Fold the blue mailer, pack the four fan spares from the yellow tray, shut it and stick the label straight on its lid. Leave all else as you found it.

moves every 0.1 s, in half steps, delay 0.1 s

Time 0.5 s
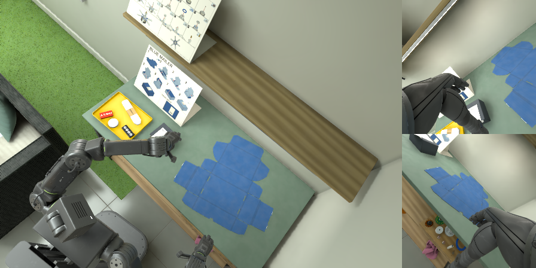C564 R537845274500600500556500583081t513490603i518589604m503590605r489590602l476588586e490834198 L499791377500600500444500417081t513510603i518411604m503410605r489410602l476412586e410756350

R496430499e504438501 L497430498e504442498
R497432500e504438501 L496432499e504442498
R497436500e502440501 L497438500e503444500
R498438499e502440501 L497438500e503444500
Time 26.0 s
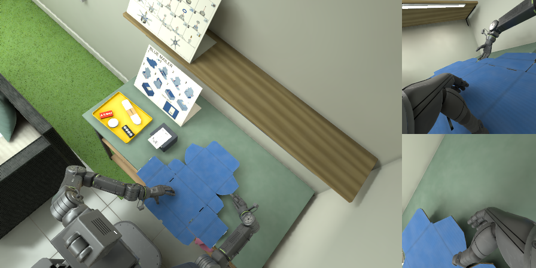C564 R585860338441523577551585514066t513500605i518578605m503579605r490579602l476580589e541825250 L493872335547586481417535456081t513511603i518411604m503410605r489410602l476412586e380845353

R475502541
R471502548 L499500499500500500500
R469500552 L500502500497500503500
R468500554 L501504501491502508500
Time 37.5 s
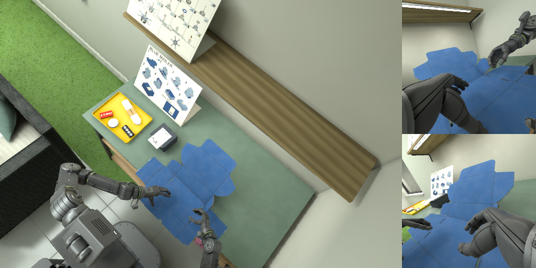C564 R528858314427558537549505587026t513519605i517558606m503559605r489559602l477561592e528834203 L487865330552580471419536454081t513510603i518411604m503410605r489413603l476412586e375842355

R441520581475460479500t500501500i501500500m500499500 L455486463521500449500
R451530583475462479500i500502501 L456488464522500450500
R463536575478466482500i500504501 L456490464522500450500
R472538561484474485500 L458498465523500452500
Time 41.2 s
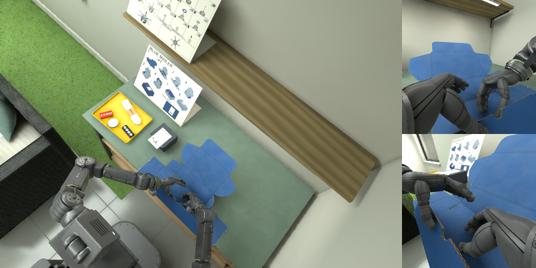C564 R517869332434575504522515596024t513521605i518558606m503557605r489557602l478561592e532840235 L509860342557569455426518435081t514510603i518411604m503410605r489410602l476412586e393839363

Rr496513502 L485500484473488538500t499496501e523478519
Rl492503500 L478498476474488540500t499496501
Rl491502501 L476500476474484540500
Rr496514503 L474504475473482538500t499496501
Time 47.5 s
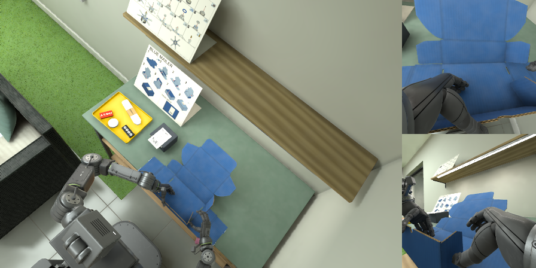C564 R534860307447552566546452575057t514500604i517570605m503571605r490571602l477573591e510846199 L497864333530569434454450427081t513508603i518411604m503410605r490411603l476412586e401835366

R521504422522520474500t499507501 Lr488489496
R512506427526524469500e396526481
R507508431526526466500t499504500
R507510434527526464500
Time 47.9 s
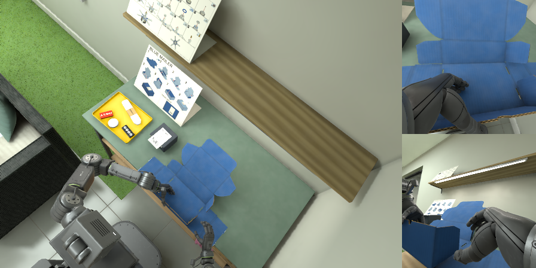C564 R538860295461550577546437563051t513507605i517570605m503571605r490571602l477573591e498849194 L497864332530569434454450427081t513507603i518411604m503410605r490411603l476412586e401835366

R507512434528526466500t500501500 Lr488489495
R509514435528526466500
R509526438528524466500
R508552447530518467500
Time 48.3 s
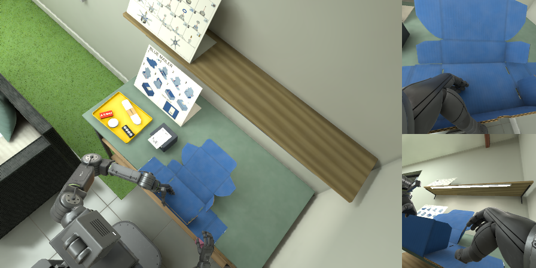C564 R540862285482543589540421546050t513508605i517570605m503571605r490571602l477573591e481853196 L497864332530569434454450427081t513507603i518411604m503410605r490410602l476412586e401835366

R513570464530510470500
R519568494524504478500
R525552518516502485500
R527534538e535516541 Lt499499500r488489495
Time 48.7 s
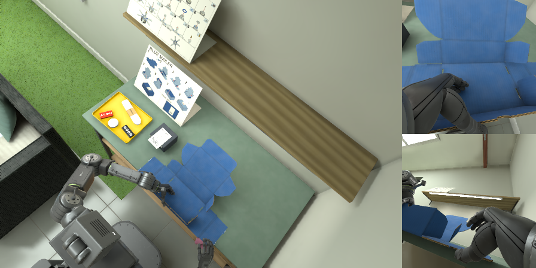C564 R543871279493531595530410531050t513508605i517570605m503571605r490571602l477573591e475858206 L497864332530568434454450427081t513507603i518411604m503410605r490410602l476412586e401835366

R524518538
R517508528
hold
hold
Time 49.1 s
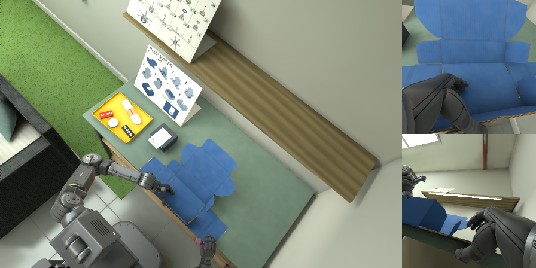C564 R546874284494529596528408529050t513508605i517570605m503571605r490571602l477573591e480860211 L497865332530568434454450427081t513507603i518411604m503410605r490410602l476412586e401836366

hold
hold
R501488504t500498500i500502500m500502500r500502500l500502500 Lt500499501
R503472506t500493500i500508500m500508500r500507500l500507499
R503456506501498501500t500487500i500513500m500513500r500512500l500510497 Lr488488496
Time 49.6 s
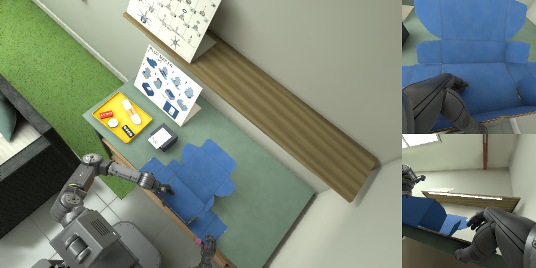C564 R546873285494529596528409529052t513507605i517571605m503572605r490572602l477574591e480861212 L497865332530568434454450427081t513508603i518411604m503410605r490410602l476412586e401836366

R503444506503498503500t500484499i500512500m500516500r500516500l500512495
R503436506505496506500i500508500 Lt501498500
R501430507508494509500i500506499
R499424511509490510500t500498499
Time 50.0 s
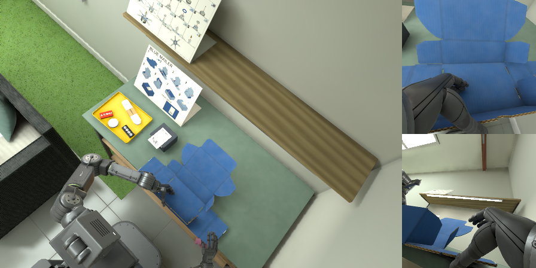C564 R547864286492527596529409528081t512490603i517586605m503588605r490589603l477587586e480860210 L497864332530569434454450427081t513508603i518411604m503410605r490410603l476412586e401836366

R499416517509486513500e521492484 Lr487488495
R506412527508482517500t501500500e539490483
R516414542503480524500t501502501e559486487
R537434561493480528500e587482494
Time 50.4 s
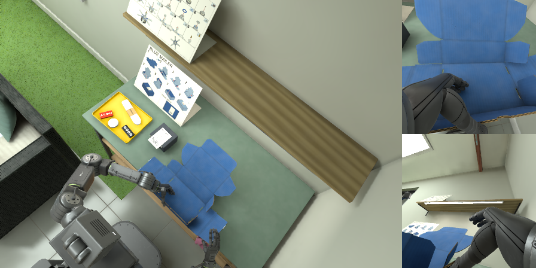C564 R547851288483522596534410527081t512486602i517589604m503589605r490590603l477587586e483859208 L497864332530569434454450427081t513507603i518411604m503410605r490410603l476412586e401836366

R556454576483480535500t501504502
R570474585476480536500t501505502
R573484585470482538500 Lr487488494
R560496572466486537500t501504502
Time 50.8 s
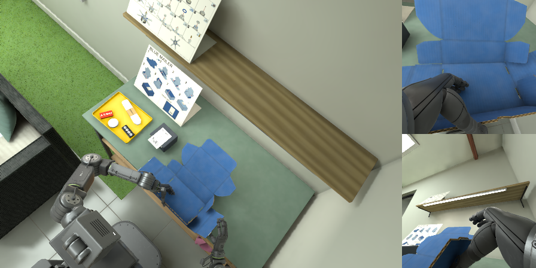C564 R554844299467525591545420539081t513488603i517589604m503589605r490590603l477587586e498856208 L497864332530569434454450427081t513507603i518411604m503410605r489410603l476412586e401835366

R544508557463488537500t501504501
R529518541462492535500
R520524533460492534500 Lr488488494
R513526529462494532500e569442486
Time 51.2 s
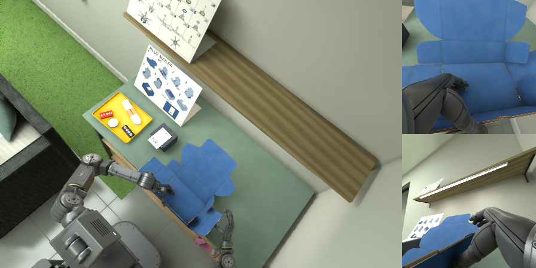C564 R561845308455534582556439556081t513490603i517589604m503589605r490590603l477587586e515848209 L497864332530569434454450427081t513507603i518411604m503410605r489410602l476412586e401835366

R511526527460492534500e568440492
R510528526460492534500 Lt500499501r488488495
R511528527459492532500
R511528527459494532500
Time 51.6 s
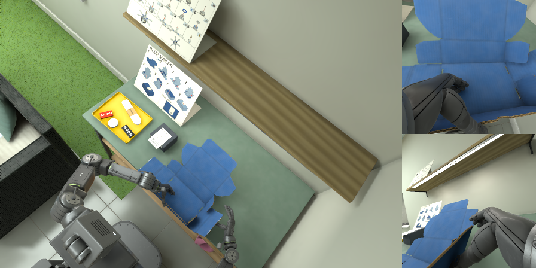C564 R562849312444541572562464570081t513491603i517589604m503589605r490590603l477587586e525840208 L497865332530568434454450427081t513509603i518411604m503410605r489410601l476412586e401835366

R511528527459494532500t501501500
R510528526459494532500 Lr488488496
R509528527460492534500t501502500 Lt500497500
R506530533463490534500t501503500
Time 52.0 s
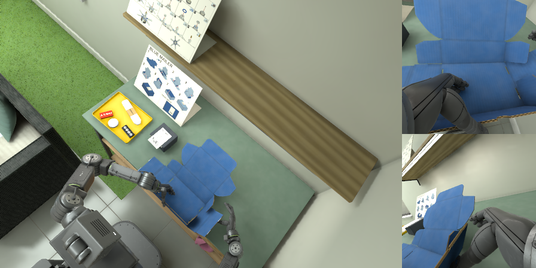C564 R564854316433545559563491577081t513491603i517589604m503589605r490590603l477587586e534833212 L497864332530568434454450427081t513509603i518411604m503410605r489410602l476412586e401835366

R497532541464488535500
R483536553470486535500
R472536564474486534500t502502501
R462532565483488529500 Lr488487495
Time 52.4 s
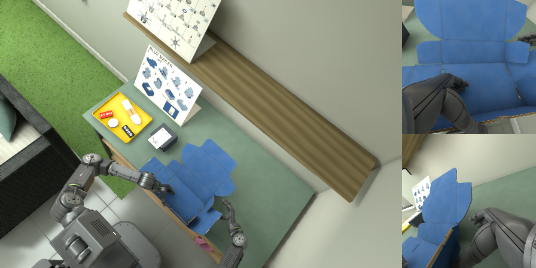C564 R563859322421540546556518581081t512492603i517589604m503589605r490590603l477587586e538830223 L497864332530569434454450427081t513507603i518411604m503410605r489410602l476412586e401835366

R456524559488490522500
R453512537495496518500
R453502516501500518500t501502500
R452488489510506523500 Lr489486494
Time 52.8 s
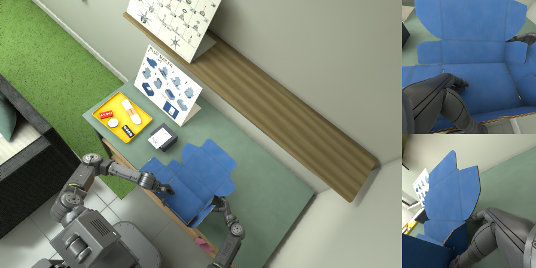C564 R556863330414531540549530582081t514493603i517589604m503589605r490590603l477587586e538832234 L497864333530569434454450427081t513507603i518411604m503410605r489411603l476412586e401835366

R455480471514508528500e483516440
R455474460514508528500t501501500 Lr489486493
R459470458512506525500
R458472463508504517500
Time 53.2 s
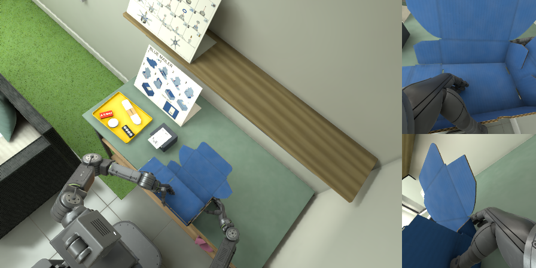C564 R549859326412516545548531582081t513494603i518591604m503589605r490590603l477587586e536835227 L497864332530569434454450427081t513507603i518411604m503410605r489411602l476412586e401835366

R457474471i500498501 Lr489486494
R458478490
R459484508i501498501
R461492525503500497500i501500500
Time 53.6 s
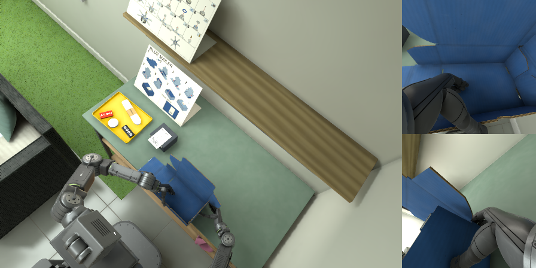C564 R543855321412510546547532582081t513495603i518589604m503591605r489592602l477587586e534835218 L497864332530569434454450427081t513507603i518411604m503410605r489410602l476412586e401836366

R460500534505502493500i500501500 Lr489485494
R459510535505504487500r500496501
R459518535506506483500t502501501l499499501
R466526531510508478500
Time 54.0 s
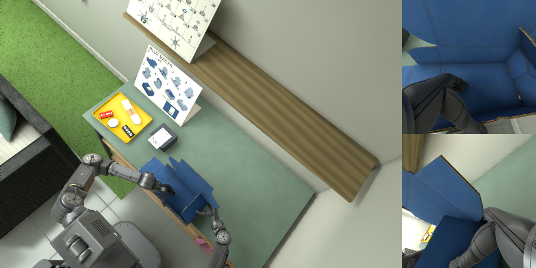C564 R539855325413513548550528582081t515491603i518589604m503590605r490590602l477590584e533836218 L497864332530569434454450427081t513507603i518411604m503410605r489410602l476412586e401835366

R472530528511510476500l499496503
R479530522511508479500t497505501r500501500l498495503 Lr490485494
R484530518506508483500t495505501l498495503
R487524512505504490500
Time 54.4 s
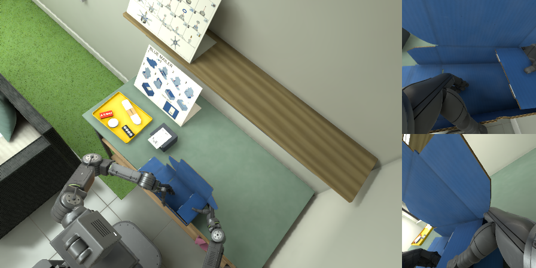C564 R536859328417520553556517581081t518491603i518590604m503590605r490589602l477588585e531839218 L497864332530569434454450427081t513507603i518411604m503410605r489410602l476412586e401835366

Rt493503500
Rt491503500i500499500 Lr491485493
Rt489504500l499498501
Rt488503500
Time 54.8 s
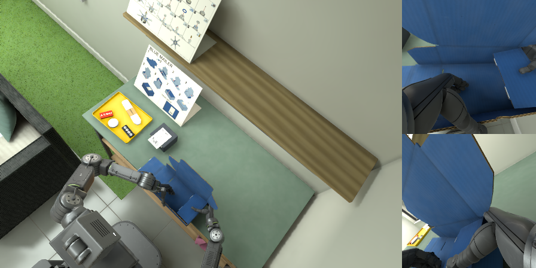C564 R536860329419522554557514581081t519492603i518589604m503590605r489590602l476587586e530840219 L497864332530569434454450427081t513507603i518411604m503410605r489410602l476412586e401835366

Rt487503500 Lt501500501
Rt486503500 L499516499t501494503i500502501m500503500r495493497l500501501e497498500
Rt486504500 L497502497t500493502i500507501m500508500r499505500l500506503e499486511
Rt485505500 L497484497t500495501i500512501m500512500r500512500l500509504e503470521
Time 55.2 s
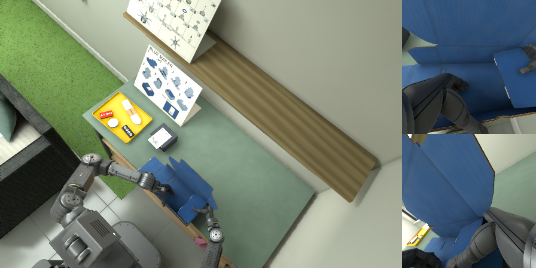C564 R536860329419523554557515581081t517491603i518589604m503590605r489590602l476586586e530839219 L497864332530569434454450427081t513509603i518412605m503412605r490409601l476413586e401835366

Rt485505500 L502464496496504498500t499496501i500512500m500512500r499514501e509458530
R491512505t484505500 L507446496499510496500i500511500m500512500r500513500l501506503e515448535
L517446495503520489500i500511500m500512500r500512500l501509502e521452529
Rt483506499l500499500 L527454494508530485500i500512500m500512500r500512500l500513502
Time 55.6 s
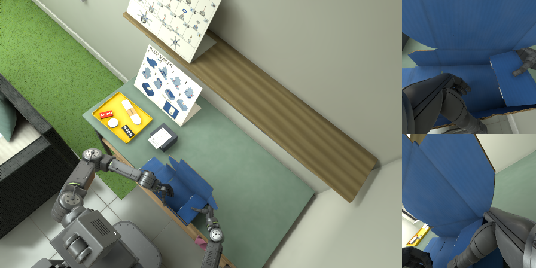C564 R536860329419523554558516580081t516489603i518589604m503590605r489590602l476586586e530839218 L498859331528568432452449429065t513505604i517428605m503427605r489425602l477422591e402830370

L537462496509538481500i500512500m500512500r500512500l500514501
Rt483507499l500499500 L543466496511542479500t500493501i500502500m500501500r500507500l500507500
Rt485506499l500497502 L545468496511542476500t501475500i500508498m500503498r500506500l500505500e534494499
Rt488507500l500499501 L547472495511542476500t500497500i500505500m500505500r500503500l500501500e536500495
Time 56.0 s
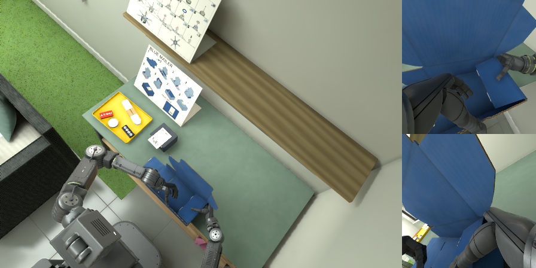C564 R536860329419523554558516580081t513488602i518589604m503590605r489590602l476585586e530839218 L503853330521569431434458438051t512501605i517438605m503437605r489438602l477437592e407825373

Rt491508501l501495502 L549484491512536475500t500498499i500504500m500504500r500504500l500504500
Rt489508501 L550498490514528474500t500499499m500504501r500503500
Rt494507501l500495502 L550510487515520472500t500491499
Rt491508501l500496502 L549518485515516472500t500488500
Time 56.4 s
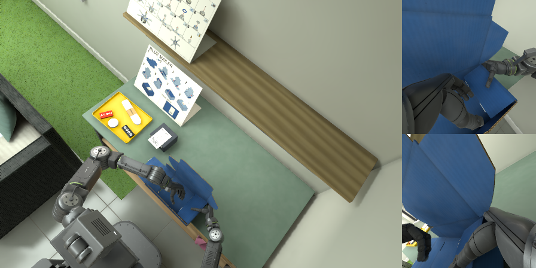C564 R536860329419523554558515580081t514487602i518589604m503590605r489590602l478582588e530839218 L511851329517571432418472450036t513492605i517443605m503442605r489442602l477441592e412825372

Rt496507501l500496502 L543524485515514475500t500491500i500501500m500501500
Rt496506501l500495502 L535528487512510478500t501482496i500510497m500505498
Rt494506501 L524530491511506482500t500498500i500500501m500500499
Rt494506501 L516532494508502485500t500498500i500499500m500499500
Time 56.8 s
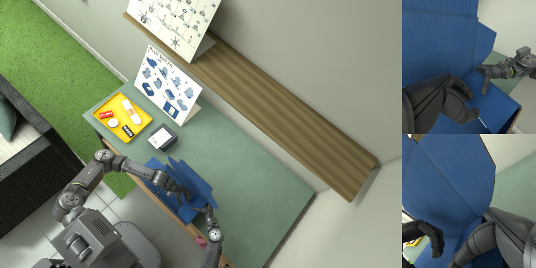C564 R536861330419523554558515580081t517488602i518589604m503590605r489590602l478580589e530840218 L518855327522574436412487455016t513476603i517448604m503446604r489443602l477441592e416828369

L510532493506500486500t499503501i500495501
L510532493506500489500
L509532492505500490500
L510530491505500490500
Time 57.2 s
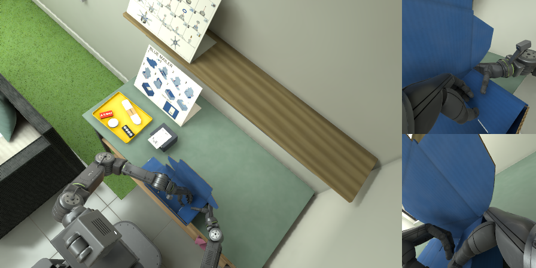C564 R535861330419523554558514581081t516490602i518589604m503590605r489590602l479579589e530840218 L521860326526575439411495455021t512478604i517444605m503445605r489443602l477441592e416832366

Rl499497501 L512530489503500492500m500498501
L510528488503500492500
L510526488m500496501
Rl498498501 L509524486m500496501
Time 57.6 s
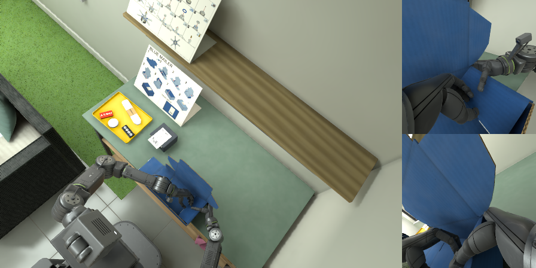C564 R535861330419523554558514581081t515491602i518589604m503590605r489590602l479578589e530840219 L523864325530574440411500455021t512478604i517444605m503445605r489443602l477441592e417835364

Rt497502500 L508522488501502499500m500499501
Rt499502500 L508522488m500501500
Rt496502500l499498501 L508522488500504500500i500498501
Rt497501500 L506520486
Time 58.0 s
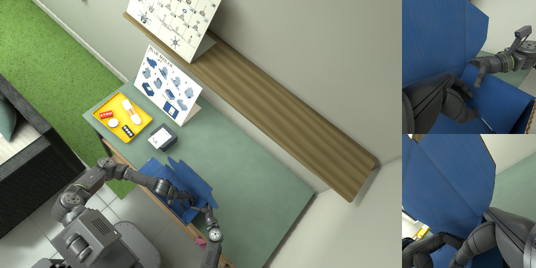C564 R535861330419523554558514581081t515493603i518589604m503590605r489590602l478578589e530840219 L524868323530575441410501456022t512478604i518445605m503443605r489443602l477441592e418837362

L506520486500504500500
Rl500498501 L506518486
Rt495502500 L505514490
hold
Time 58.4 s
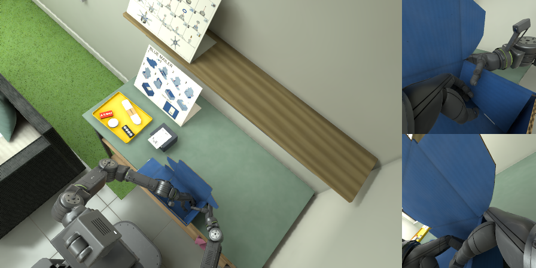C564 R535861330419523554558514581081t515492602i518589604m503590605r489590602l478579589e530840219 L526870321529575440409501458022t512478604i517444605m503443605r490444601l478442592e419838360

Li500498500r500499501
Rt497501500 Ll498499500
Rt496501500 Lr499498502
Rt497501500 Lr499497502l497499500
R497504500t496501500 Li501497501
R506494497t497501500 Lr499496502
R516482496500498500500t496502500l500498501 Ll497498500
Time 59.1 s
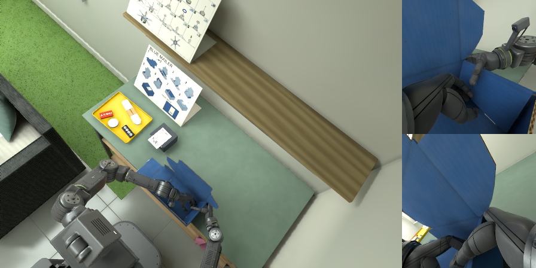C564 R535861330419523554558514581081t514492602i518589604m503590605r489590602l478579589e530840219 L526870321529575441409502458022t512478604i517444605m503443605r490445601l478442591e420838360

R527470491t498502500 Ll496498500
R537464488499504499500t497501500 Li500497501r499495503
R542468478493514495500t501498501l500507498
R544478468486528491500t501496501l499510496 Lr498494503
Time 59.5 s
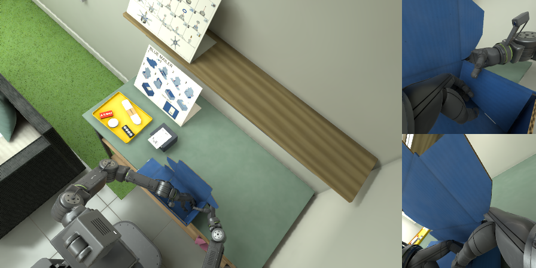C564 R539857329419523553557514581081t511494602i518589604m503590605r489590602l478577590e531838218 L526870321529575441409502458022t512478604i518444606m503443605r490445601l478441591e420838360

R543486458482536486500l499509496e530430435 Li500497500l496500501
R543490452480538483500t499498500l499504498e533414432
R535496444481530476500t500499500l499502499e531406433
R523504436480520469500e524410440 Li500498500r498494502
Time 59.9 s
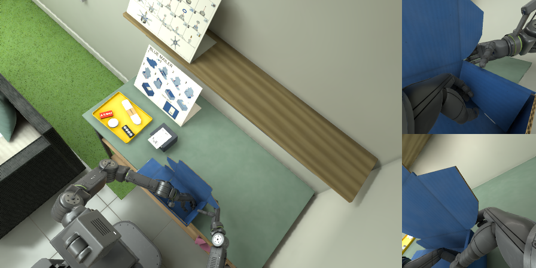C564 R546855324430533564571517569081t512490603i518589604m503590605r489590602l477587586e536829209 L526870321530575441409502458023t512478604i518443606m503443605r490444602l477440592e420838360

R493518436486502464500e509434448
R463530444492486461500e498460459 Lr498494501l497501500
R444536459496476466500e493482471 Li501499500
R439536475498476472500
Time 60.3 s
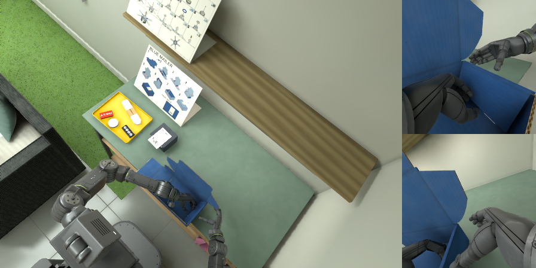C564 R547857314441550564577509563081t512490603i518589604m503590605r490590602l476588586e538817200 L526870321530575441409502458023t512478604i517443605m503443605r490444602l477440592e420838360

R448530491 Lr498493501
R459522502 Ll497501500
R473512509500496497500
R484506506 Li500499501l496502500
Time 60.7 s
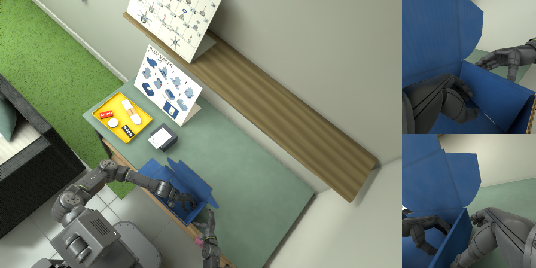C564 R539863311442557558571500571081t512489603i518589604m503590605r489590602l476588586e537817199 L526870321530575441409502458023t512478604i518443605m503443605r489443602l477441592e420838360

hold
Lr498493502
Rt502500500
Li500499500l497502501
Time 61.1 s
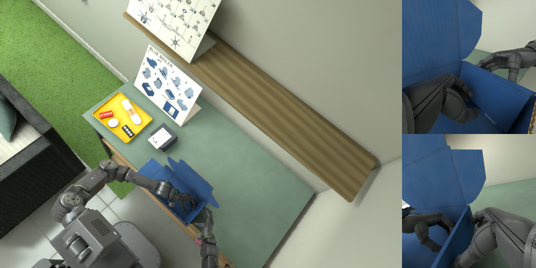C564 R537863311441557557570500572081t511489603i518589604m503590605r489590602l476588586e537818199 L526870321530575441409502458022t512478604i518443606m503443605r489443602l477441592e420838360

Rt503500500 L495506494
L492498488497498503500
Rt504500500 L491492481496496501500r499493502l497502500e499504496
Rt504501501 L497486479496494501500l497503500
Rt504502501 L505484476497496500500r500497501l497502499
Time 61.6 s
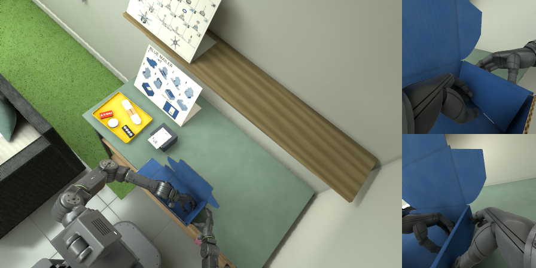C564 R537864312441557557570500572081t511488602i518589604m503590605r489590602l476588586e537818199 L525870320529575441410502457022t512478604i518443605m503443605r488440603l476442592e419838360

L512484478r501503500l500499500
Rt504503501 L517484477r501506499l502498500
Rt505504501i501499500 L520486474i501495501
Ri502498501 L520486474i502493502r501503499l502499500
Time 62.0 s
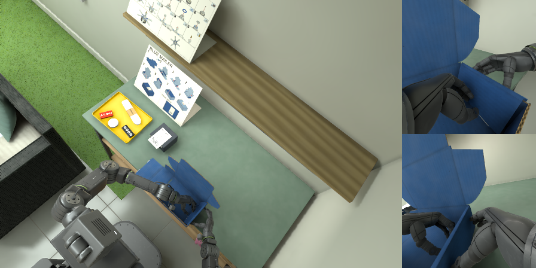C564 R538863311442558557570500572081t511487602i516589604m503590605r489590602l476588586e537817199 L527868317531575441411501455020t512478604i517448604m503443605r489440604l475442592e421839358

Rt506505502i502497501 L521486473i502491503
Rt507506502i503495502 L520488474i502489503
Rt508506502i503494502 L517494480i502487503
Rt508507502i503493502 L511502485i503487503
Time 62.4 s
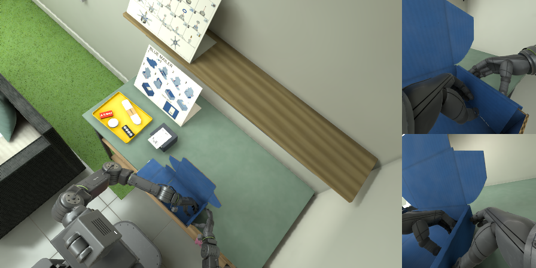C564 R538863311442558557570500572081t510487602i516589604m503590605r489590602l476588586e537817199 L529866314530575441411501455019t512478604i516449604m503443605r490442603l477441592e424839357

Rt508508502i503492502 L508506488i503485503
Rt509508502 L505512487i503483504
Rt510507502i504490503 L503516489i504482504
Rt511506501i504489503 L505518487i505480504
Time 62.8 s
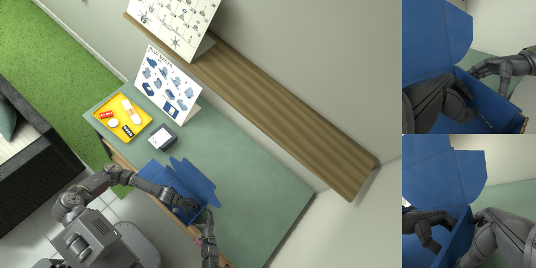C564 R538863311442558557570500572081t510488602i515589604m503590605r489590602l476588586e537817198 L530867314531575441411501455019t512478604i517450603m503443605r490442603l477441592e425839356

Rt511505501i505487503 L505514487i505478504
Rt512504501i505487503 Li504477504
Rt513504501i505487503 Li504475503
Rt514505501i505487503 Li504473503
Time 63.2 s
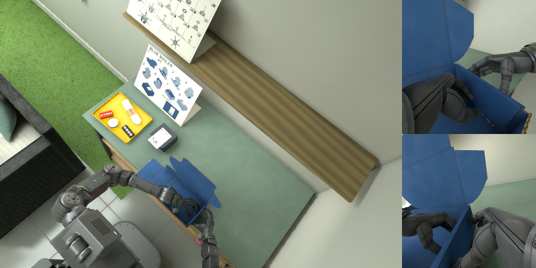C564 R538863311442558557570500571081t510488602i516588604m503590605r489590602l476588586e537817198 L530869314531575441411501455018t512478604i518451604m503443605r490442603l477441592e425840355

Rt515505501i506487503 Li504472503
Rt514505501 Li504471503
Rt513505501 Li504469502
Rt512505501 Li504468502
Rt511505501i506487503 Li504466502
Rt509505501
Rt508505501 Li504466501
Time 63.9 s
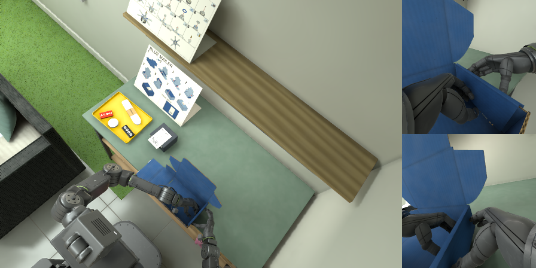C564 R538863311442558557570500571081t510488602i517588604m503590605r489590602l476588586e537817198 L530868314531575441411501455019t512478604i518449604m503443605r490442603l477441592e425840355

Rt506505501 Li504465501
Li504465500
Ri507487503 Li504465500
Rt506505502
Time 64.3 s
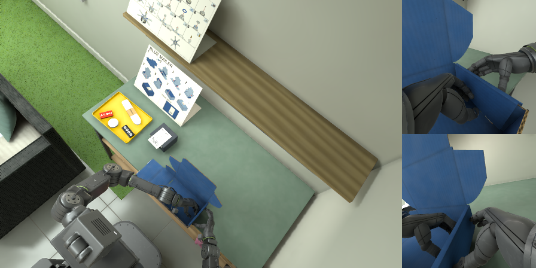C564 R539863311442558558571500571081t509489601i517588604m503590605r489590602l476588586e537817199 L530868314531575441411501455020t512478604i517447604m503443605r490442603l477441592e425840355

Rt507504502
Rt508504502
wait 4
Ri507487503
hold
hold
hold
Ri508486503
hold
R483502505501502499500 L499506493500504500500
